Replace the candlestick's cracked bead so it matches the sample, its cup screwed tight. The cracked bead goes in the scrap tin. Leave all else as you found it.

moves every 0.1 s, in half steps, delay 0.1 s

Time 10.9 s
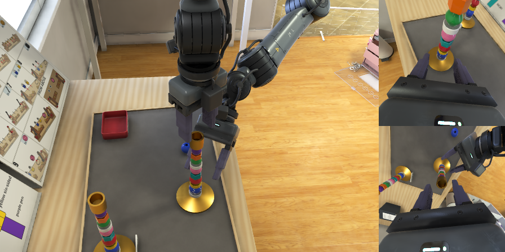C546 R504627369500600500576500565050e436534388 L506670373466562429410500543060e580619481

R500536500 L479534460
R500532500500500500493 L490532479
R501528502 L498526494
R501520502 L499520498
R500510500 L500516500
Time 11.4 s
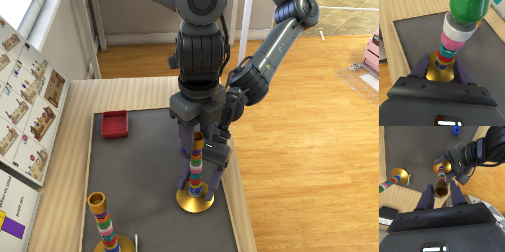C546 R504635370500600500576500565040e437539387 L503677367466561429410500543060e573621476

L501522504
L502522509502502499500
R500502503500500500460 L503522510
hold
hold
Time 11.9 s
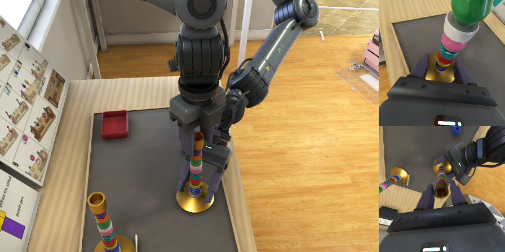C546 R504636369500600500576500565040e437540387 L502677366464560428410500544061e573621476

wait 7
R498500504
hold
hold
L503526510
L502528509
L503530510
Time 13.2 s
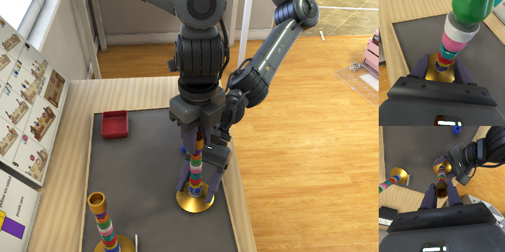C546 R504636369500600500576500565028e437540387 L502677366464559428410500544061e573621476

hold
hold
R498498504500484500500
R498498504500464500500e502484506
R500498503500434500500
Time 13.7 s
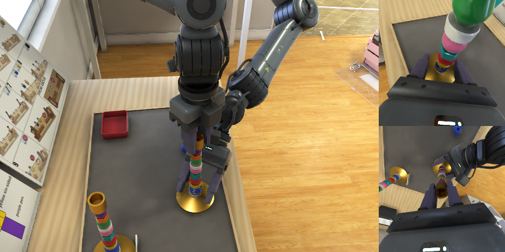C546 R504636369500600500570500571028e437538387 L502677366464559428410499544061e573622476

R500498503500406500500
R500498503500394500500e512468514
R500498503500392500500
R500498503500392500500e506484508
R500498503500392500500e501498502
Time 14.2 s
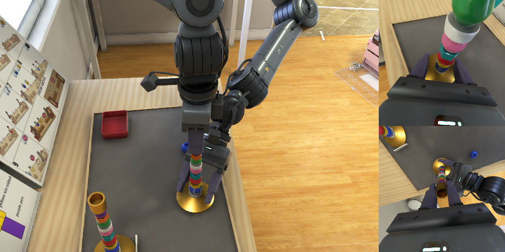C546 R504636369500600500486500599028e439532390 L502677366464559427410499544061e573621476

R500498503500392500500e500500500
R500500503500392500500e500500500
R500500503500392500500e500500500
R498500504500390500500
R498500504500390500500e500498500
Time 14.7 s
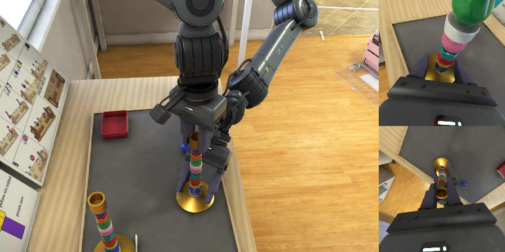C546 R504636369500600500408500539028e439532391 L502677366464559427410499544061e573622476

R498500504500392500500e496506495
R498500504500392500500e500500500
R498500504500392500500e501498502
R498500504500392500500e501498502
R498500504500392500500e500498500
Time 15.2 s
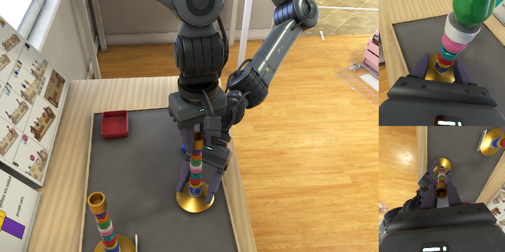C546 R504636369500600500420500440028e439532390 L502677366464559428410499544061e573622476

R498500504500392500500e499502498
R497500503500392500500e500500500
R497500503500390500500e500500500
R497500503500390500500e499502498
R497500503500392500500e500498500
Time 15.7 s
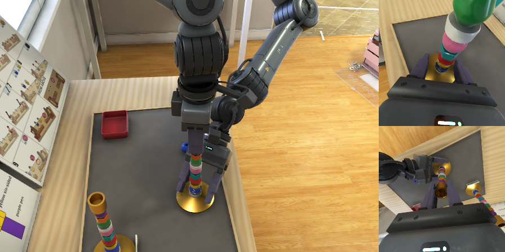C546 R504636369500600500512500401028e439532390 L502677366464559428410499544061e573621476

R498500501500392500500e501498502
R498500501500392500500e501498502
R497500503500398500500e501496502
R498500501500422500500
R498500501500452500510
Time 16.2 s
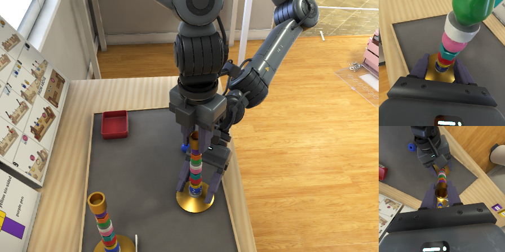C546 R504636369500600500589500455028e440531391 L502677366464559428410500544061e573621476

R498500501500476500500
hold
hold
hold
hold
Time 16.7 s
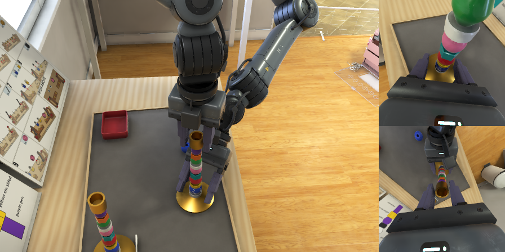C546 R503635369500600500595500470038e440530391 L502677366464559428410500544061e573621476

R499502506500508500500
R499502506500546500500
R500502503500586500500
R500502503500604500500
R501502504500608500500
